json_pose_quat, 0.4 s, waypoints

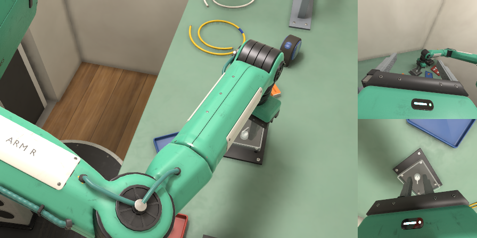R 599 -15 861, 0 1 -100, -85 53 1, 29. L 514 357 1201, 52 -85 -7, -83 -52 18, 110. Camera 539 -558 1602, -10 60 -80, 99 14 -2
{"right": {"position": [0.599, -0.015, 0.861], "rotation": [0.000, -0.487, 0.874, 0.004], "gripper": 0.029}, "left": {"position": [0.514, 0.357, 1.201], "rotation": [0.386, 0.668, -0.298, 0.563], "gripper": 0.110}}

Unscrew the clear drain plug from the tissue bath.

{"right": {"position": [0.599, -0.015, 0.862], "rotation": [0.002, -0.409, 0.912, 0.003]}, "left": {"rotation": [0.385, 0.668, -0.299, 0.563]}}
